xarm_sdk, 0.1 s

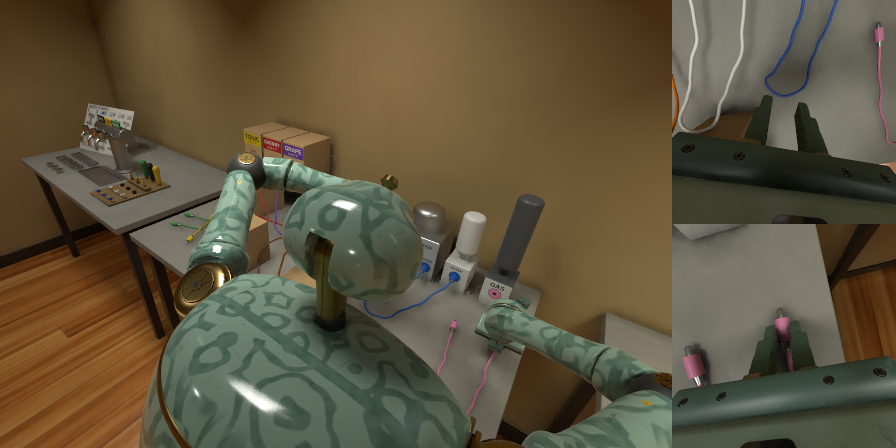R 644 -181 18, 54 -2 -84, -1 -100 2, 16. L 543 161 183, 24 -8 -97, -34 -94 0, 28. Base. Camera -120 -172 732, 70 50 -51, 60 -80 4
right.set_servo_cartesian([644.5, -181.1, 17.8, 178.5, -32.7, 0.3])
right.set_gripper_position(125)
left.set_servo_cartesian([542.6, 160.5, 182.8, -179.8, -14.7, -19.8])
left.set_gripper_position(216)
base.move(0.0, 0.0, 0.0)

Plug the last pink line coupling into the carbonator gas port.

right.set_servo_cartesian([643.6, -181.8, 23.1, 178.6, -32.7, 0.3])
right.set_gripper_position(0)
left.set_servo_cartesian([544.7, 152.7, 180.1, -179.8, -14.7, -18.5])
